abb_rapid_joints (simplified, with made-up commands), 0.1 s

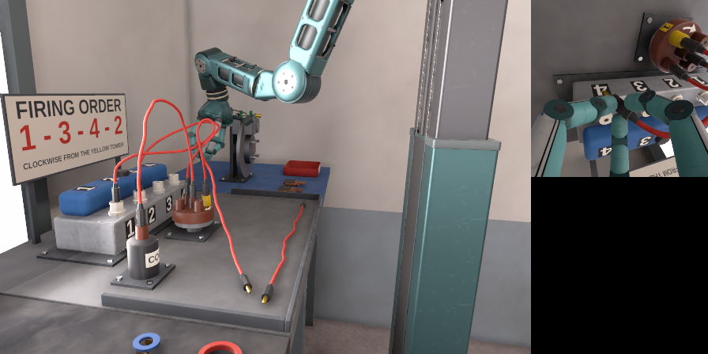R joints 23 16 93 -19 -107 -93, 452 -139 963, 19 32 -93, 40 84 37, 12, tips 0 -12 150, 13 8 151, -14 8 151. Torso joints 836. Base. Camera 98 814 1130, 19 -96 -22, -98 -19 2
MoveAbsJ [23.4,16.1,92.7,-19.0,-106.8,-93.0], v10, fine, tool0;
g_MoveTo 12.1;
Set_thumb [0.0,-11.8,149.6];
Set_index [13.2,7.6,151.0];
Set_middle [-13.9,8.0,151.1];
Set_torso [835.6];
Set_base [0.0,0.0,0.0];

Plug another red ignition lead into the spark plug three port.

MoveAbsJ [23.8,19.7,87.1,-9.5,-106.8,-87.3], v400, fine, tool0;
g_MoveTo 0.4;
Set_thumb [0.0,-11.7,149.8];
Set_index [0.3,4.7,144.3];
Set_middle [-1.0,4.1,144.5];
Set_base [-0.1,0.0,0.0];
